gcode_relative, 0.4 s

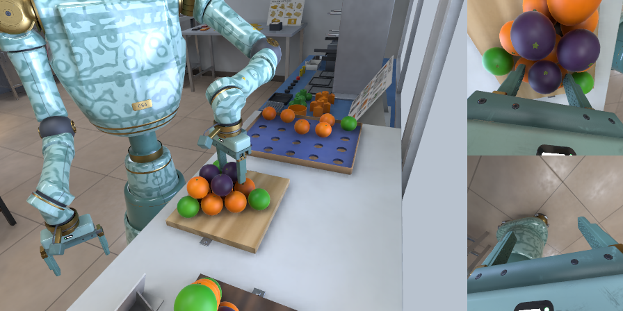R 360 -283 767, 0 0 -100, 0 -100 0, 110. L 447 132 932, -1 1 -100, -99 -15 1, 68. Base. Camera 1024 -159 1385, -75 39 -53, 49 87 -6

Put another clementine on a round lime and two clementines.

T2 G91 G1 X-9.1 Y28.4 Z36.7 A0.0 B0.0 C6.4 S68.2
